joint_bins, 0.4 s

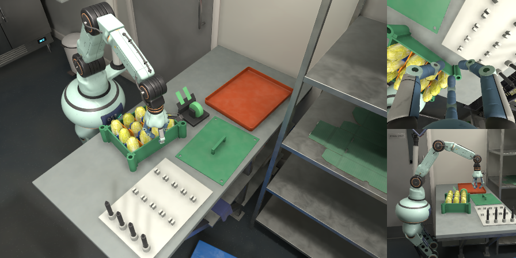R joints 10 22 87 1 63 78, 512 -94 214, 0 0 -100, 2 -100 0, 31, tips 0 -24 147, 21 12 147, -20 12 146. Torso joints 281. Base. Camera 1125 -643 1152, -42 53 -74, 78 63 1

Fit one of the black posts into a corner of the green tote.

128 128 128 128 128 128 57 128 128 128 128 128 128 128 128 128 128 128 72 128
